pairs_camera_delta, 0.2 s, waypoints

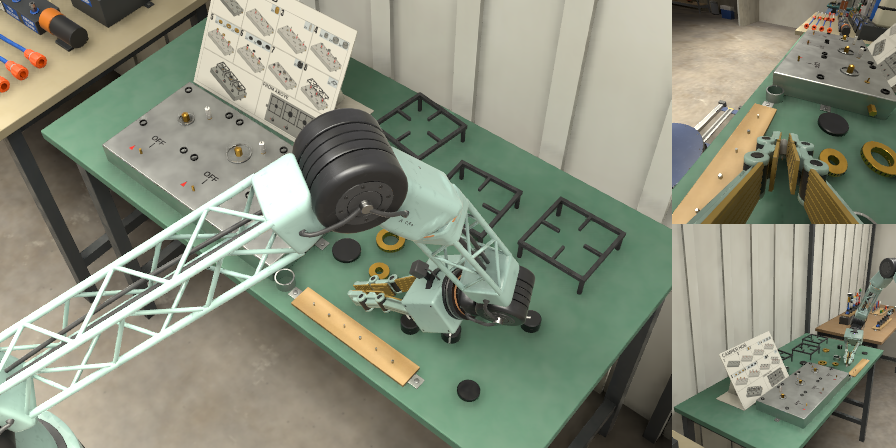R 53 134 1687, -67 6 74, 51 -69 51, 10. Camera 1435, -6 -63 -78

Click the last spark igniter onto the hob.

position x=-8 y=-25 z=-5 rotation rx=-2.4 ry=+4.3 rz=-3.9 grip=-10
